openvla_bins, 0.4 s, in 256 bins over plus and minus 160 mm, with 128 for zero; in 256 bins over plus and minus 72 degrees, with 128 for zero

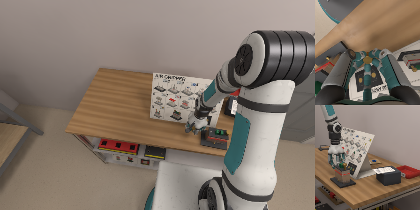R 215 136 886, 0 57 82, 11 -81 57, 21, tips 0 -18 148, 18 -6 147, 12 15 147, -11 15 146, -17 -6 147. Base. Camera 867, 0 -57 -82

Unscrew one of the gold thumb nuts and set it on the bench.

125 137 143 127 134 138 10 128 128 128 128 128 128 128 128 128 128 128 128 128 128 128 128 128 128
